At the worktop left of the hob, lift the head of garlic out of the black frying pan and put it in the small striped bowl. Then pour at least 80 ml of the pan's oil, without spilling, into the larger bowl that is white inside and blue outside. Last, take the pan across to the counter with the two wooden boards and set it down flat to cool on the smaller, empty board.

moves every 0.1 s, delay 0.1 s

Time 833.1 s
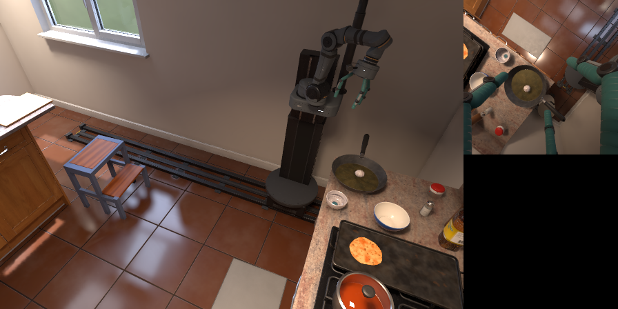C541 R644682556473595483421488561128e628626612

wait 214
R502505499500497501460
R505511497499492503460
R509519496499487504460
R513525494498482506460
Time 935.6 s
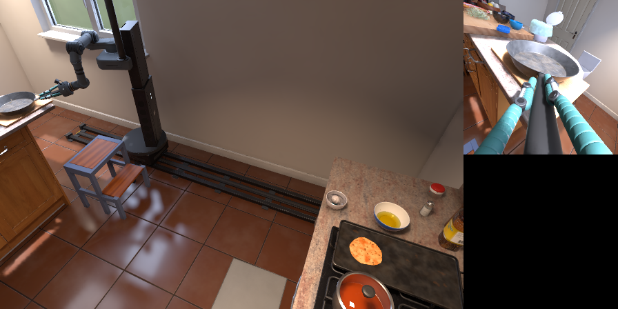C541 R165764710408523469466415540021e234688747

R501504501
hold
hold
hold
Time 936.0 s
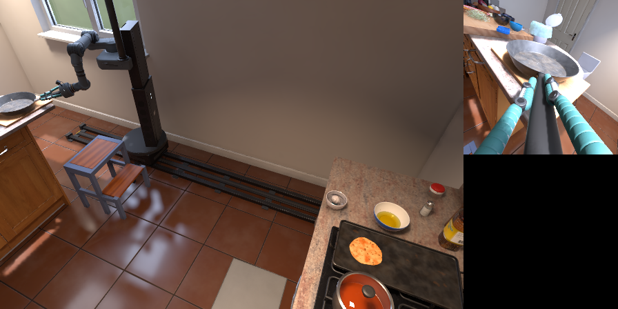C541 R166764710407520469468415541021e234691746

hold
hold
R500499500499500504500
hold
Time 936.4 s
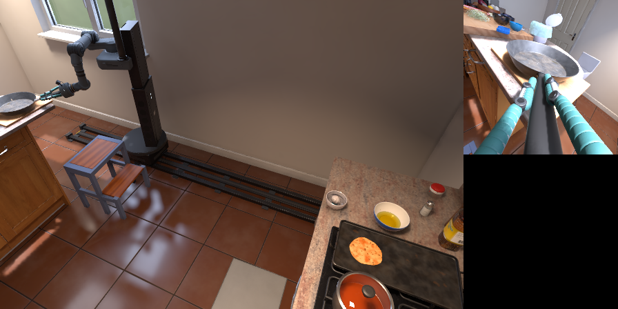C541 R166764710407520469468414540021e234691746

hold
hold
hold
hold
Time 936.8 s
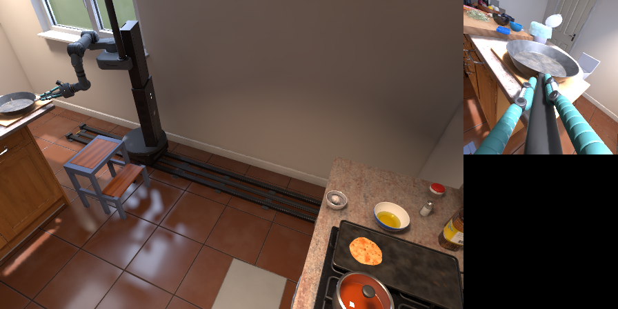C541 R166765710407520469468414540021e235692746

R500499500499500504500
hold
hold
R500498500
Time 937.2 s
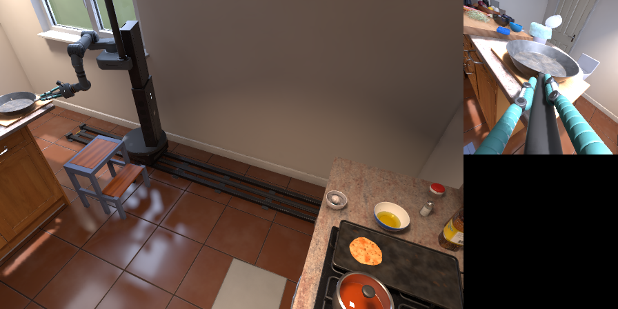C541 R166765710407519469469414541021e235693746

R500499500500500499534
hold
hold
hold
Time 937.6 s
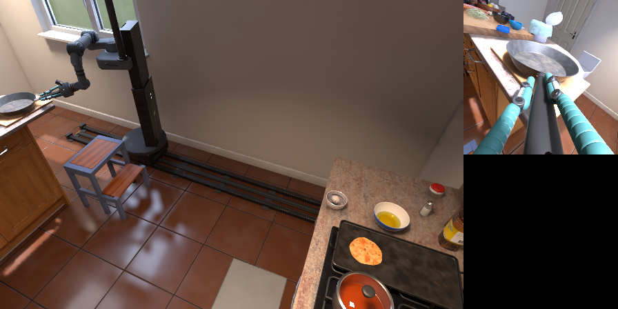C541 R166764710407521469467415540030e234690746

hold
hold
hold
hold
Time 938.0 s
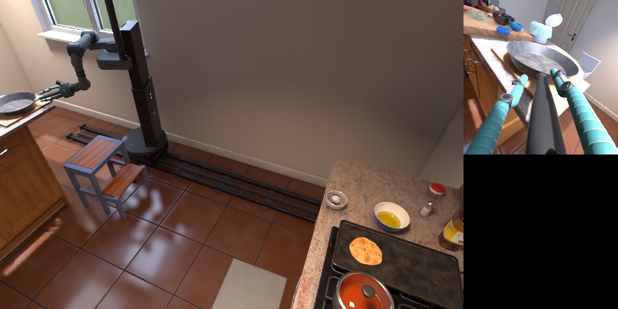C541 R166764710407520469468414541056e235692746

R500499501501500499500
R502496504501500496500
R504489508501500496500
R507480512501500498500
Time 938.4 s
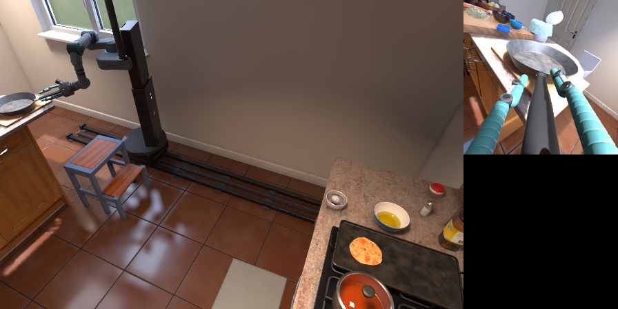C541 R166763711408523469465415540056e235689747

R510474515502500498500
R514468516505499495500
R517466514508499492500
R518465513510499490500
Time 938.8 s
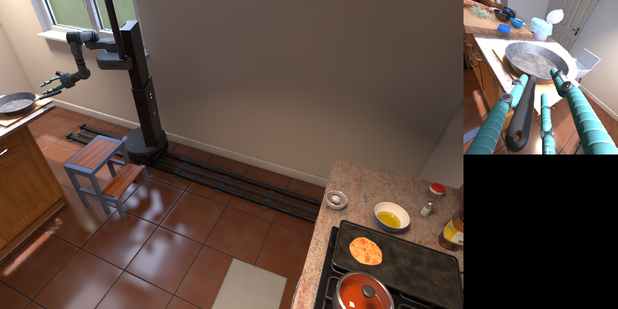C541 R172751718410531469459415534056e237673752

R518468511510498489500
R516474510509498490500
R512478508508499492500
R508484505506500495500
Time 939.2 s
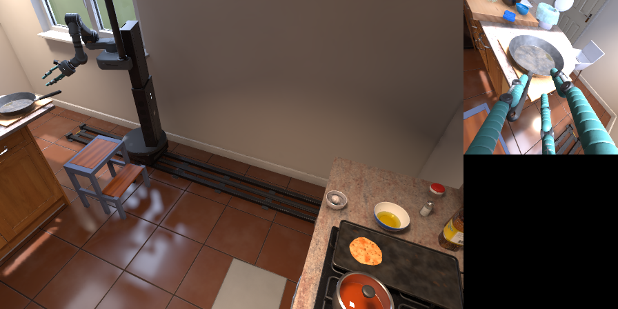C541 R180737723417548471445419521056e238649765

R506490502504500497500
hold
hold
R500500500500500500500
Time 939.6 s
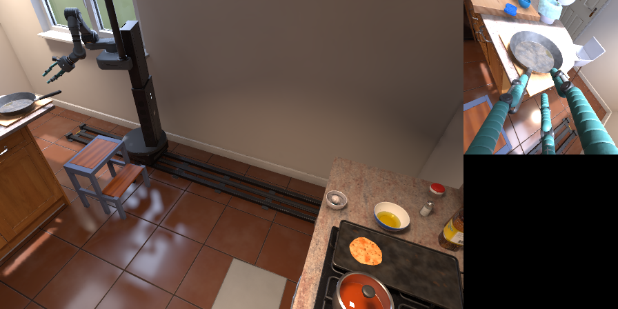C541 R182734723420553473442420517056e238642770

hold
R500500500
hold
hold
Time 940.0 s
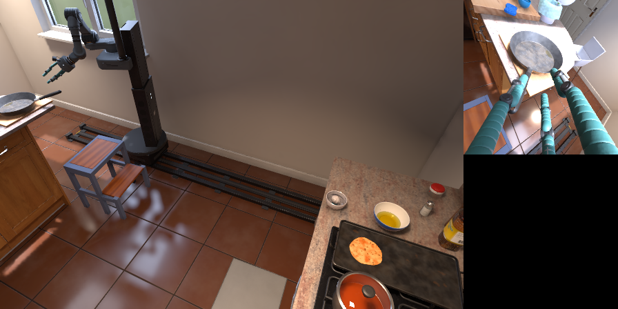C541 R182734723420553473442420517056e238642770

hold
hold
hold
hold
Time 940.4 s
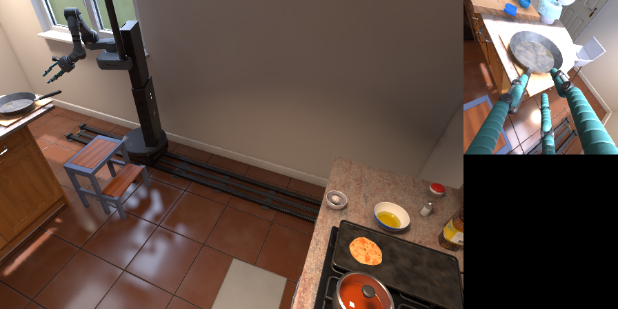C541 R182734723420553473442420517056e238642770

hold
hold
hold
hold
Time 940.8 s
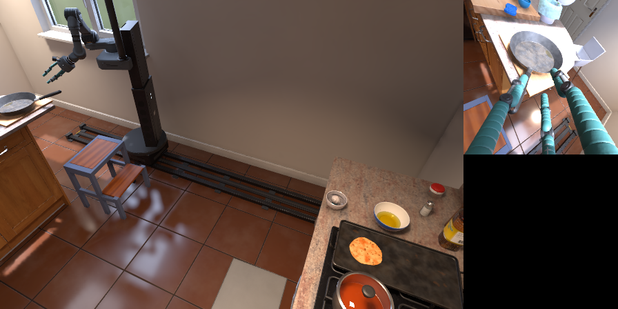C541 R182734723420553473442420517056e238642770

hold
hold
hold
hold
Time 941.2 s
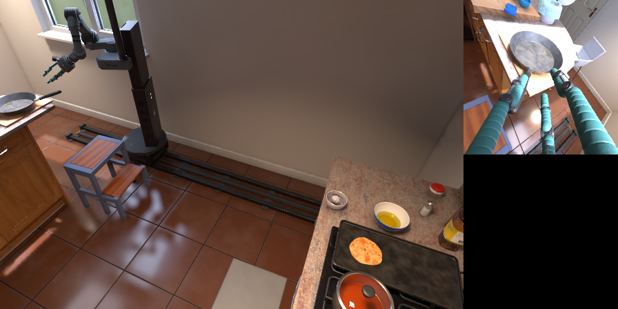C541 R182734723420553473442420517056e238642770

done
